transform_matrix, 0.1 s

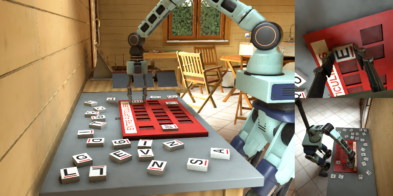R 509 -294 32, 0 0 -100, -100 -1 0, 53. Base. Camera 625 1071 359, -12 -97 -23, -99 12 0
matrix: 0.005 -1.000 0.002 0.509 -1.000 -0.005 0.005 -0.294 -0.005 -0.002 -1.000 0.032; gripper: 0.053
base: 0.000 0.000 0.000

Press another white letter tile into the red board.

matrix: 0.004 -1.000 -0.003 0.509 -1.000 -0.004 0.002 -0.295 -0.002 0.003 -1.000 0.033; gripper: 0.044
